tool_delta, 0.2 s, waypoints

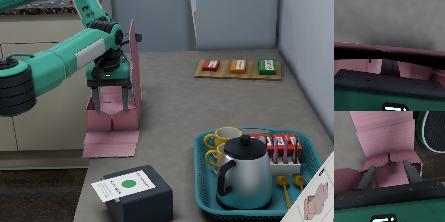R -170 581 1354, 0 99 10, -100 0 -1, 64. L -127 609 1522, 41 89 -19, -7 -18 -98, 0. Base. Camera 1460, -1 41 91, 100 3 0

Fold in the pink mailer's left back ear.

R500501516498500500501 L499500485500500500500 B500500499
